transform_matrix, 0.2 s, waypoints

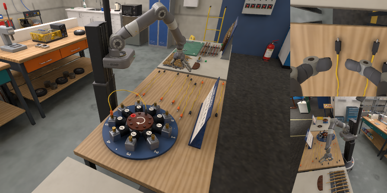R 556 346 909, 3 -1 -100, 97 -26 3, 24, tips 0 -25 158, 30 122 159, 0 22 160, -30 125 157. Base. Camera 525 -1292 1644, -16 82 -56, 98 18 0
matrix: 0.258 0.966 0.031 0.556 0.966 -0.258 -0.005 0.346 0.003 0.032 -0.999 0.909; gripper: 0.024; thumb: 0.000 -0.025 0.158; index: 0.030 0.122 0.159; middle: 0.000 0.022 0.160; ring: -0.030 0.125 0.157
base: 0.000 0.000 0.000

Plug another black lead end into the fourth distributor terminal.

matrix: 0.260 0.965 0.033 0.556 0.966 -0.260 -0.004 0.346 0.005 0.033 -0.999 0.908; gripper: 0.023; thumb: 0.000 -0.025 0.157; index: 0.030 0.125 0.156; middle: 0.000 0.023 0.160; ring: -0.030 0.124 0.157
